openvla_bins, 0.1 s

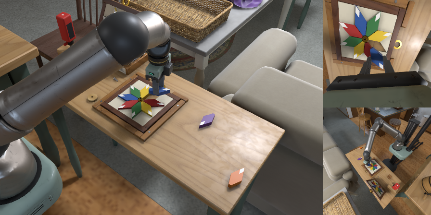R -11 -71 1085, 0 69 72, 39 -66 64, 33. Base. Camera 809, 0 -69 -72

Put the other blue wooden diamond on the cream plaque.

124 128 132 128 111 110 54 128 128 128
